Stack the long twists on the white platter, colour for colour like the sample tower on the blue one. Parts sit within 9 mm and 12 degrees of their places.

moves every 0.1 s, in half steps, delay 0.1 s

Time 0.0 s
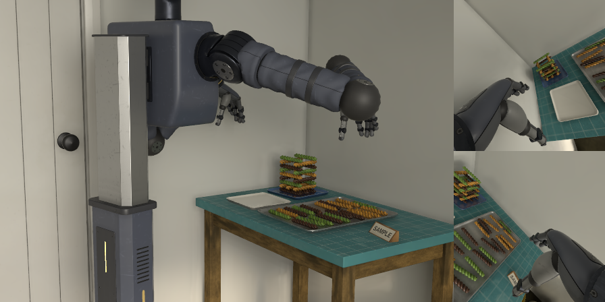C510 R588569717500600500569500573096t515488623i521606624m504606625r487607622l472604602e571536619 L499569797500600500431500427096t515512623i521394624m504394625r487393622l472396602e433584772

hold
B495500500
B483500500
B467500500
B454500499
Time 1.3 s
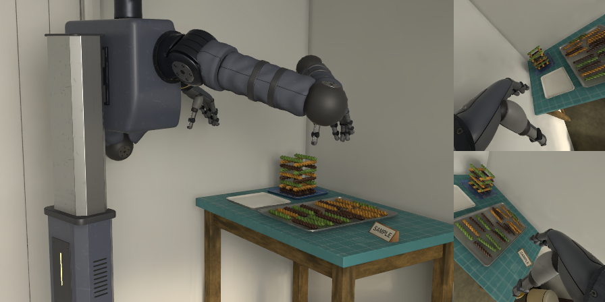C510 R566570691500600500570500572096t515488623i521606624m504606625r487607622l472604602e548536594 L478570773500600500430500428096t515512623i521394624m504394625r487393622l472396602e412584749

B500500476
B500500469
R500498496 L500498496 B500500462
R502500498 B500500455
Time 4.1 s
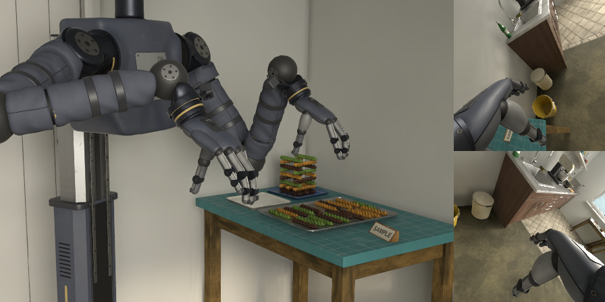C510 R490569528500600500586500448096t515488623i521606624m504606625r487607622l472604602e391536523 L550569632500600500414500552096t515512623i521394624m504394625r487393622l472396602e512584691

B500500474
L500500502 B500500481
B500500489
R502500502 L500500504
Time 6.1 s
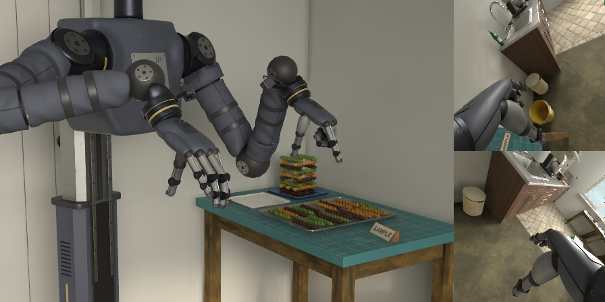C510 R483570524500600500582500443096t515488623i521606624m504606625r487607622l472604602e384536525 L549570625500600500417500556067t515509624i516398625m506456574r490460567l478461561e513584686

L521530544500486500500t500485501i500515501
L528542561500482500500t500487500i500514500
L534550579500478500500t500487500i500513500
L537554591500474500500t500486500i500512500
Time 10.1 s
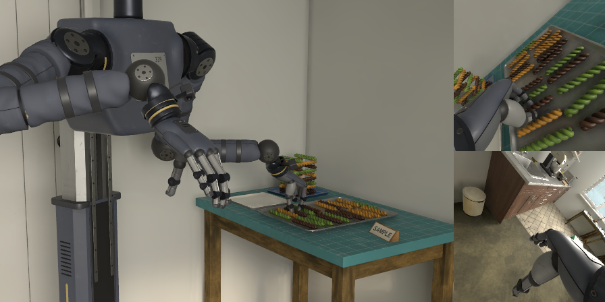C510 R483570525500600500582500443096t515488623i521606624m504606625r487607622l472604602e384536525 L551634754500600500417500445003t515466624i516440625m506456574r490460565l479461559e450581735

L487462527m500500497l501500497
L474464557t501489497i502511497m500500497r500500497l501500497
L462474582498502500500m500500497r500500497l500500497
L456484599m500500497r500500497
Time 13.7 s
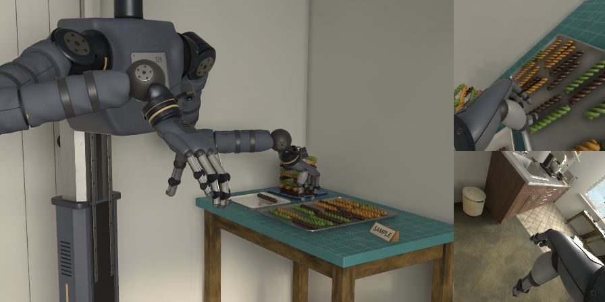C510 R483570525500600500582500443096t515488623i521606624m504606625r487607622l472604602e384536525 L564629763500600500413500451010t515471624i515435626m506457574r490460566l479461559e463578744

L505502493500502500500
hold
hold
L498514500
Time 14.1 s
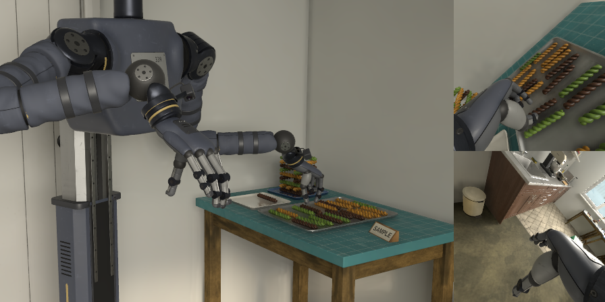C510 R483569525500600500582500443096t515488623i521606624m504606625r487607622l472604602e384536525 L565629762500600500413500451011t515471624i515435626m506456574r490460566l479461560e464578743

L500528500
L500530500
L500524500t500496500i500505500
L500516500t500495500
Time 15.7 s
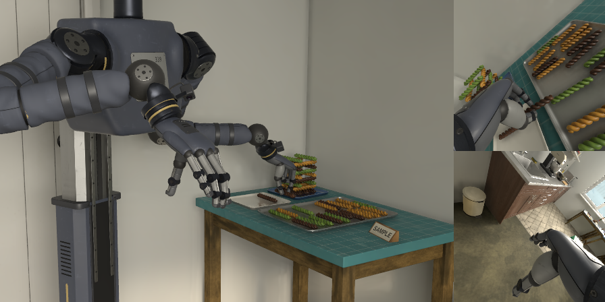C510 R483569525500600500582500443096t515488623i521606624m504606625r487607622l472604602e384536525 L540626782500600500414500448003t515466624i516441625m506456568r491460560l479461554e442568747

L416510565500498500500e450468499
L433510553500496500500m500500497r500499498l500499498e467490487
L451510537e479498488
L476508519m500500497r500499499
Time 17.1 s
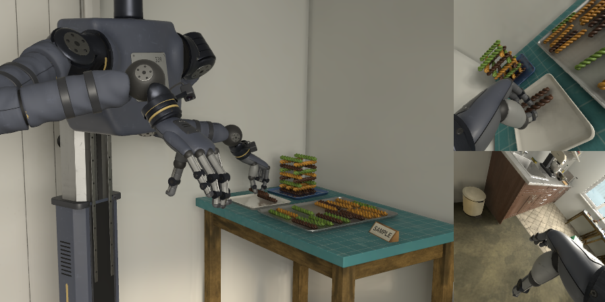C510 R483569525500600500582500443096t515488623i521606624m504606625r487607622l472604602e384536525 L524630794500600500415500447003t515466624i516441625m506455562r490457556l478458551e434565746

L500532500
L502522500t501492498i501508498
L500512500t500497499i500503499
Lt500501500i500499500
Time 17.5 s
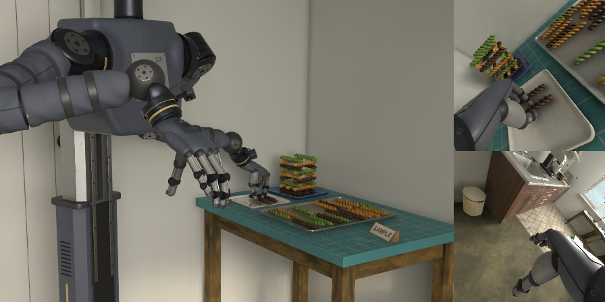C510 R483569525500600500582500443096t515488623i521606624m504606625r487607622l472604602e384536525 L524635794500600500415500447004t515466624i516441626m506455562r490457556l478458551e435566745

Lt500502500i500498500
L500498500t500503500i499497500
L500484500t500503500i499496500
L502466496m500500501r500501501l500500501
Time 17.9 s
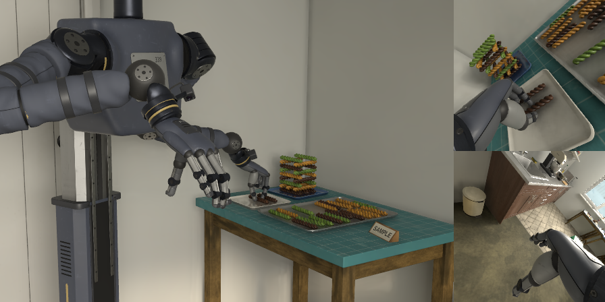C510 R483570525500600500582500443096t515488623i521606624m504606625r487607622l472604602e384536525 L524634794500600500415500447009t515470624i515437626m506455562r490457556l478458551e435566745

L511458471m500501505r500502503l500502504
L524458441500498500500m500502507r500503504l500501503
L537470410m500501508r500502506l501502505
L545482391500498500500r500501504l500500503
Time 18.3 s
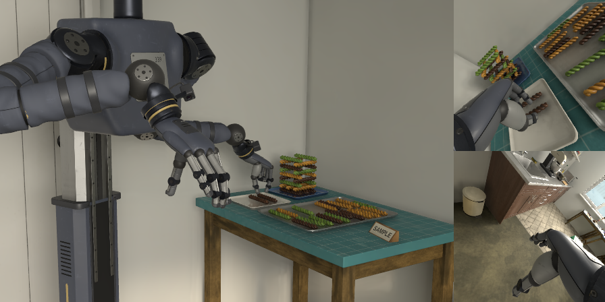C510 R483569525500600500582500443096t515488623i521606624m504606625r487607622l472604602e384536525 L528626782500600500416500446010t515471624i515435626m506457569r490460560l478460555e433568741

L551490384m500500505l500500503
L550496382500498500500m500500502r500500502l500500502
L550500382m500500502r500500502e531536469
L550502382498498500500r500500502e533512507
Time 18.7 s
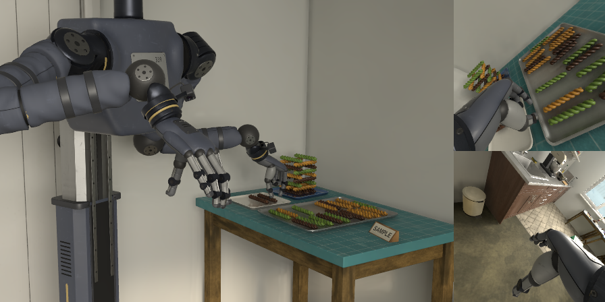C510 R483569524500600500582500443096t515488623i521606624m504606625r487607622l472604602e384536525 L539624757500600500417500445010t515471624i515435626m506457573r490460564l478460558e439578732

L549506385r500500502l501500501e542498534
L547510387500498500500e553508525
L545514393e555528488
L542516401l500501501e552540463
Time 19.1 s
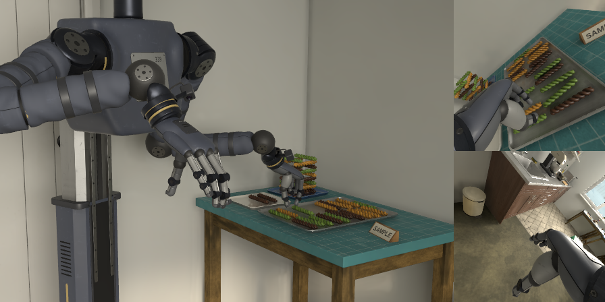C510 R483569525500600500582500443096t515488623i521606624m504606625r487607622l472604602e384536525 L549626732500600501417501444010t515471624i515435626m506457574r490460566l479460559e449581734

L532516418498498500500e545530471
L522514443e534518482
L511508473
L503504492
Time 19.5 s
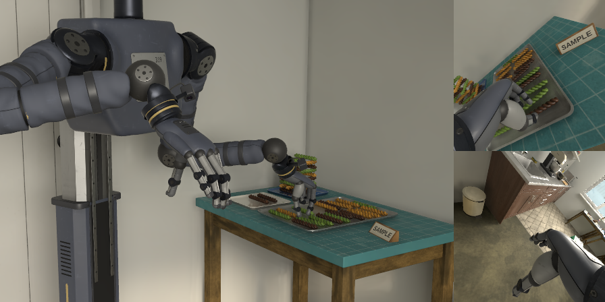C510 R483570524500600500582500443096t515488623i521606624m504606625r487607622l472604602e384536525 L554629719500600500418500443010t515471624i515435626m506457574r490460566l478461560e456586729

hold
hold
hold
hold
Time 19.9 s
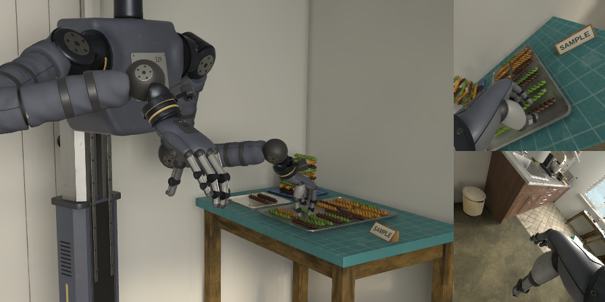C510 R483570524500600500582500443096t515488623i521606624m504606625r487607622l472604602e384536525 L554629719500600500418500443010t515471624i515435626m506457574r490460566l478461560e456586729

L498500502
hold
hold
hold
L500514500
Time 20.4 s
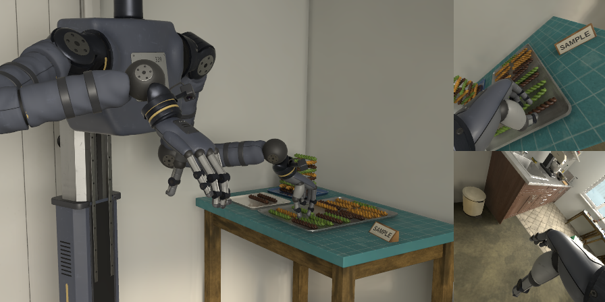C510 R483570525500600500582500443096t515488623i521606624m504606625r487607622l472604602e384536525 L554629719500600500418500443010t515471624i515435626m506457574r490460566l478461560e456586729

L498528502
L500530500
L500524500t500496500i501506500
L500514500t500495500
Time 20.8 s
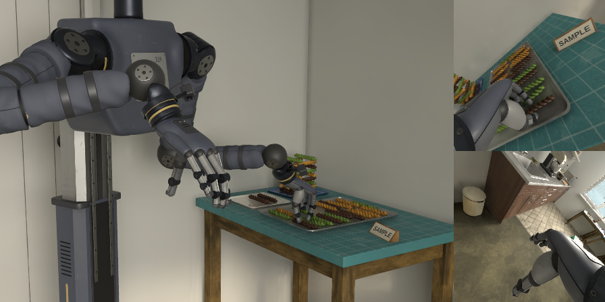C510 R483570525500600500582500443096t515488623i521606624m504606625r487607622l472604602e384536525 L554634719500600500418500443010t515471624i515435626m506457574r490460566l478461560e455586728

L500508500i501507500
Lt500498500i501507500
L500500500t500497499i500505498
L500486500t501492497i502509496m500500498r500499498l501499498
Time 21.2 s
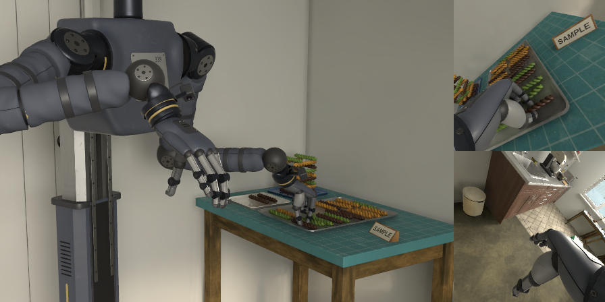C510 R483569524500600500582500443096t515488623i521606624m504606625r487607622l472604602e384536525 L554635719501600500418500443004t515468625i516441627m506456574r490460566l478461560e455586728

L496470504t501487496i502511495m500500497r500500497
L485458528m500500497r500500497l501500497
L469456555500502500500m500500497r500500497l500500497
L454468583m500500497r500500497e447452556
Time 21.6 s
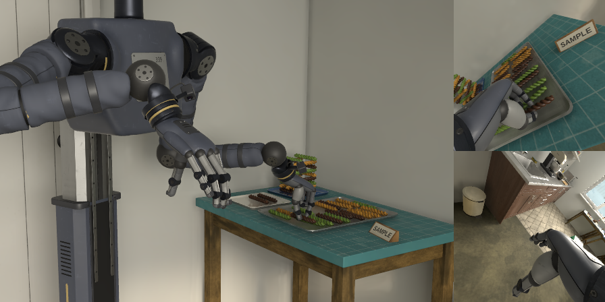C510 R483570524500600500582500443096t515488623i521606624m504606625r487607622l472604602e384536525 L552629723500600500418500443003t515467624i516442625m506456571r490460563l479461557e452583732

L444480602500502500500m500500497r500500497l500500498e436438559
L441488611m500500497r500500497l501499498
L439492611500502500500
L439498609m500500497r500499497l500499498
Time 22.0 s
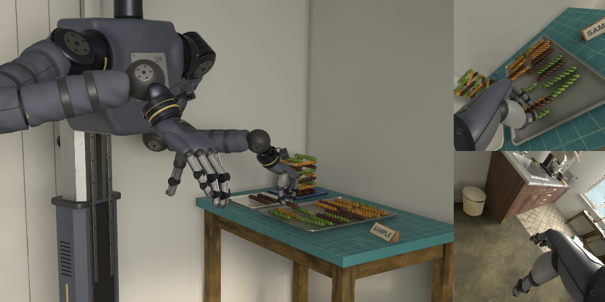C510 R483569525500600500582500443096t515488623i521606624m504606625r487607622l472604602e384536525 L540625745500600500417500444003t515467624i516442625m506456567r490460559l479460554e437569744

L439500609
L439504611500502500500t502488497m500500497l500500498
L441508611e466444520
L444510604502502500500m500499498r499499499l500499499e475454515
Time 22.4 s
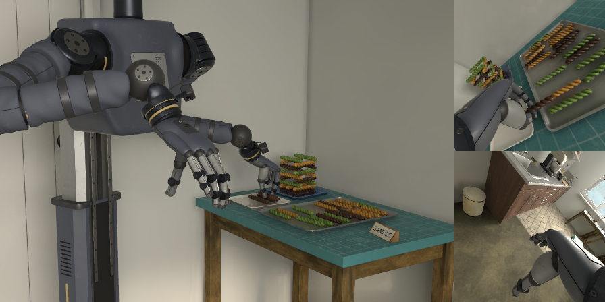C510 R483570525500600500582500443096t515488623i521606624m504606625r487607622l472604602e384536525 L527625769500600500416500446003t515467624i516442625m507456564r490459557l479459552e428555750

L449512592e483464512
L459514572e492484505
L471516551r500498499e496500498
L485510528e500504496
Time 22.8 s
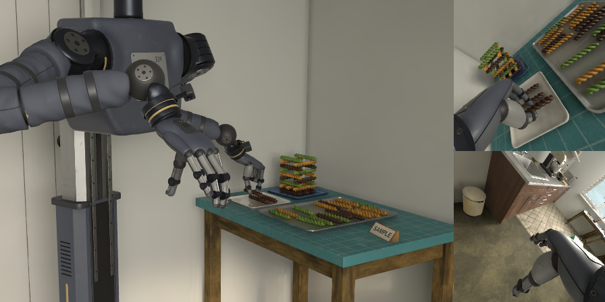C510 R483570525500600500582500443096t515488623i521606624m504606625r487607622l472604602e384536525 L517628788500600500416500446004t515467624i516442625m507455563r490458556l478458551e426550751

Le500502498
hold
L500500498500502500500
hold
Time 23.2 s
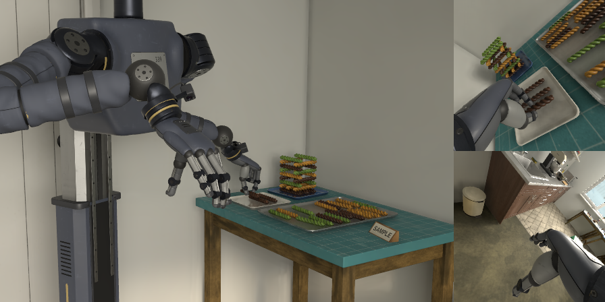C510 R483570525500600500582500443096t515488623i521606624m504606625r487607622l472604602e384536525 L516629790500600500416500446004t515467624i516442625m507455563r490457556l478458551e426550751

hold
L500518500
L500534500
L500532498
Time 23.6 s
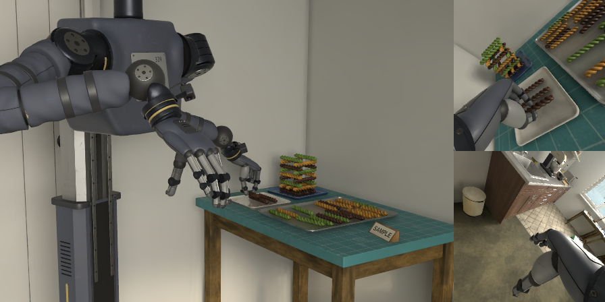C510 R483570525500600500582500443096t515488623i521606624m504606625r487607622l472604602e384536525 L516631790500600500415500447004t515467624i516442625m507455563r490457556l478458551e427552751

L500522500t501491497i501508497
L500512500t500497499i500503499
L500504500t500501500i500499500
Lt500502500i500498500
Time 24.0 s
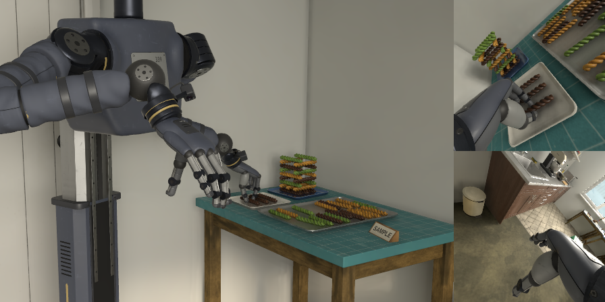C510 R483569525500600500582500443096t515488623i521606624m504606625r487607622l472604602e384536525 L516635790500600500415500447005t515468624i516441625m507455563r490457556l478458551e428554750

L500498500t500503500i500497500
L500484500t500504500i499496500
L504466498t500503500m500500501
L516458478t500501500i499497500m500499504r500501502l500500503
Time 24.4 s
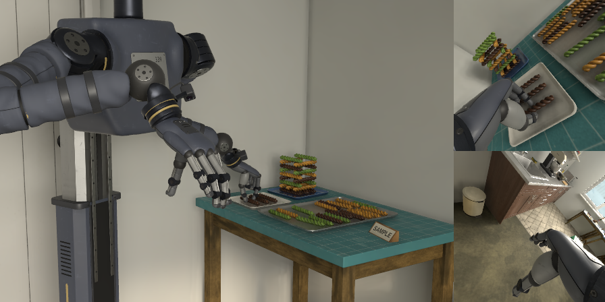C510 R483569525500600500582500443096t515488623i521606624m504606625r487607622l472604602e384536525 L516633790500600500415500447010t515471624i515438625m507455563r490457556l478458551e427552751

L532460455m500502507r500502506l501502505
L551472430i500499500m500501504r500502504l500501503
L566490413m500502505r500502506l501502504
L571502406m500501504r500501505l500501504
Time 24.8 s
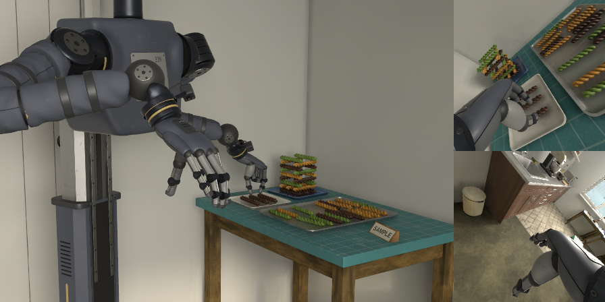C510 R483570525500600500582500443096t515488623i521606624m504606625r487607622l472604602e384536525 L524626778500600500415500447011t515472624i515435625m507456569r490459560l478460555e429559747

L569508407l501501503
L564510413m500500502r500500502l500500502
L558512422m499499502r500500501
L548512437r500500501e543532492
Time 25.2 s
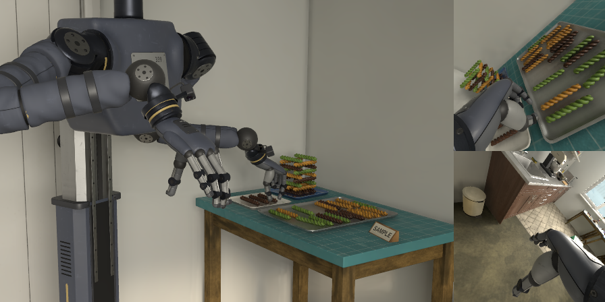C510 R483569525500600500582500443096t515488623i521606624m504606625r487607622l472604602e384536525 L538627758500600500415500447011t515472624i515435625m507457573r490460565l478461559e439573740

L534512454e532516499
L518508476e518508498
Le506504497
hold
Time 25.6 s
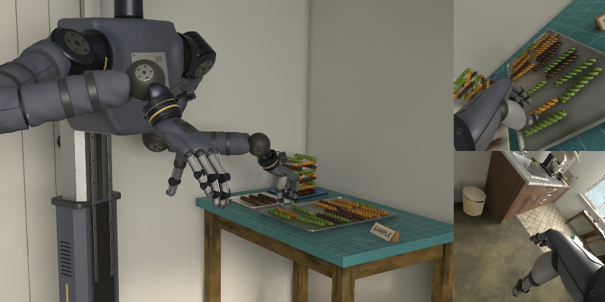C510 R483569525500600500582500443096t515488623i521606624m504606625r487607622l472604602e384536525 L545630750500600500415500447011t515472624i515435625m506457574r490460566l478461559e443575739

hold
L500512500498502500500
L500526498
L500530500
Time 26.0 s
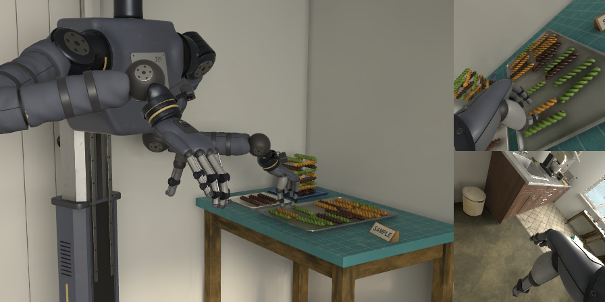C510 R483570524500600500582500443096t515488623i521606624m504606625r487607622l472604602e384536525 L545631750500600500415500447011t515472624i515435625m506457574r490460566l478461559e443576739

L500524500t500496500i500504500
L500514500t500495500i500505500
L500506500t500495500i500506500
L500502500t500495500i501506500
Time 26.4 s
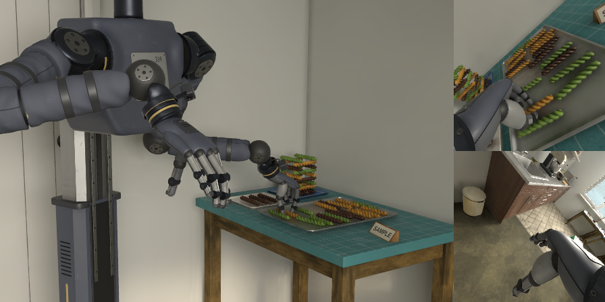C510 R483570525500600500582500443096t515488623i521606624m504606625r487607622l472604602e384536525 L545636750500600500415500447006t515468624i515438626m506457574r490460566l478461559e443577738

L500500500t500498500
L498486498t500496499i501505498
L498470502500498500500t501492497i501509496m500500497r500500497l501500498
L492464517500484500500t501488496i501511496e495494507
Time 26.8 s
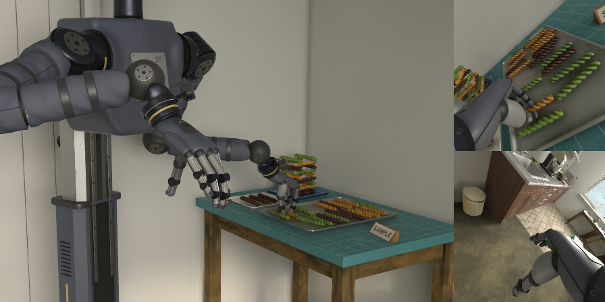C510 R483570525500600500582500443096t515488623i521606624m504606625r487607622l472604602e384536525 L544634750500600500415500447004t515467625i516441626m506457574r490460566l478461559e443576739

L482468536500468500500m501500497r500500497l501499497e495492511
L473474553500454500500i502510497m501500497r500500497e496494504
L468480564500446500500m500500497r500500497l501500498e499492508
L467484568500444502500m500500497r500500497l500500498e504500504
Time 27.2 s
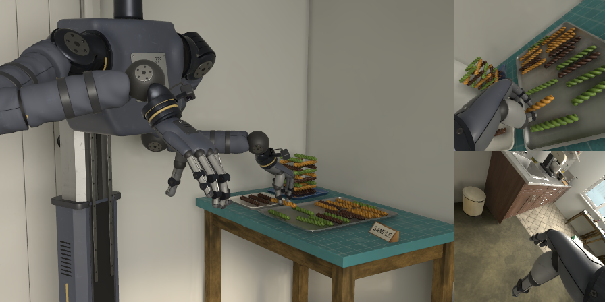C510 R483569525500600500582500443096t515488623i521606624m504606625r487607622l472604602e384536525 L540627759500600499432500427002t515466624i516441625m507456570r490460562l479460556e442574740

L467486570500444502500e509510493
L465490568500444500500i501511496m500500497r500499497l500500498e515518484
L465492570502442500500e519518486
L465492570502442502500m500500497r500499498l500499498
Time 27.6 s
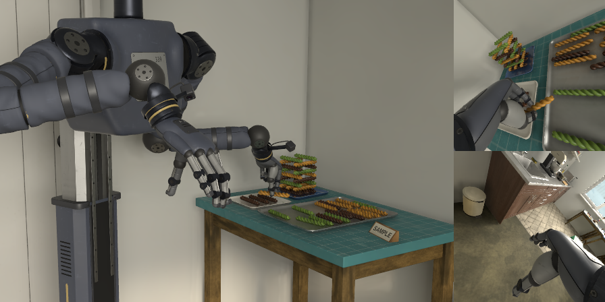C510 R483570525500600500582500443096t515488623i521606624m504606625r487607622l472604602e384536525 L533625774501600499468499405002t515466624i516442625m507456566r490459559l479460554e445577738

L467492570500444502500
L465496570500444500500t502489497m500499498r499499498l500499498e539522488
L465498570500444500500
L466502564500444502500
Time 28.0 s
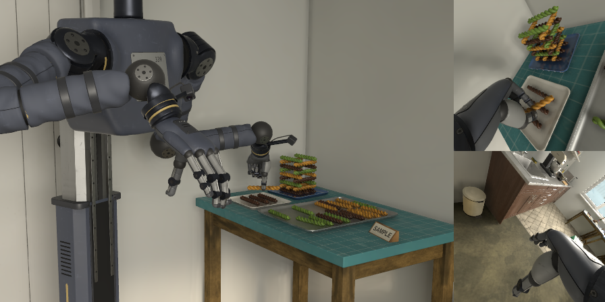C510 R483570525500600500582500443096t515488623i521606624m504606625r487607622l472604602e384536525 L525623789501600499511499401003t515466624i516442625m507455564r490458557l478459552e453581736

L472502559502446502500i502510497m500500499r500498499
L479508546502452502500
L485510534500460500500
L492506517500476500500
